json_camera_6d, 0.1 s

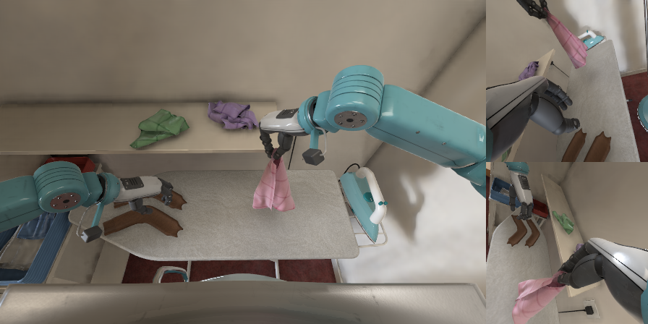R 69 -22 496, 0 58 81, -74 -55 39, 0, tips 14 38 125, 21 48 125, 9 50 126. L -224 113 566, 0 58 82, -79 50 -35, 31, tips 15 -24 124, 21 -70 125, 4 -70 125. Base. Head 0 54. Camera 1699, 0 -58 -81
{"right": {"position": [0.069, -0.022, 0.496], "rotation": [-0.674, 0.601, -0.430, -0.739, -0.546, 0.395], "gripper": 0.000, "thumb": [0.014, 0.038, 0.125], "index": [0.021, 0.048, 0.125], "middle": [0.009, 0.050, 0.126]}, "left": {"position": [-0.224, 0.113, 0.566], "rotation": [0.610, 0.648, -0.456, -0.792, 0.497, -0.353], "gripper": 0.031, "thumb": [0.015, -0.024, 0.124], "index": [0.021, -0.070, 0.125], "middle": [0.004, -0.070, 0.125]}, "base": [0.000, 0.000, 0.000], "head": [-0.001, 0.950]}

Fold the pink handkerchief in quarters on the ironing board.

{"right": {"position": [0.069, -0.022, 0.496], "rotation": [-0.674, 0.601, -0.430, -0.739, -0.546, 0.395], "gripper": 0.000, "thumb": [0.019, 0.072, 0.109], "index": [0.018, 0.027, 0.113], "middle": [0.005, 0.039, 0.120]}, "left": {"position": [-0.224, 0.113, 0.566], "rotation": [0.610, 0.648, -0.456, -0.792, 0.497, -0.354], "gripper": 0.030, "thumb": [0.015, -0.024, 0.124], "index": [0.021, -0.070, 0.125], "middle": [0.004, -0.070, 0.125]}, "base": [0.000, 0.000, 0.000], "head": [-0.001, 0.950]}
